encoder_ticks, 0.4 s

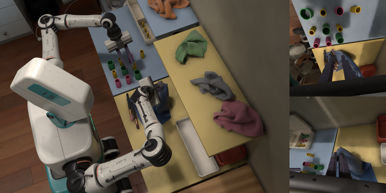R joints 112 8 -112 104 64 -44 119, 497 129 176, 50 46 -74, 6 -87 -49, 8. L joints 104 86 -98 113 -67 76 -61, 400 316 171, 13 -43 -89, 99 7 11, 26. Torso joints 302. Base. Camera 267 -600 1515, 9 46 -88, 93 -35 -9
3323,2142,773,3233,2778,1545,3397,8,3235,3021,931,3338,1281,2918,1356,26,302,0,0,2048

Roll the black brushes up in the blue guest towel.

3287,2128,751,3155,2762,1584,3360,8,3234,3022,929,3338,1281,2916,1355,26,303,0,0,2048
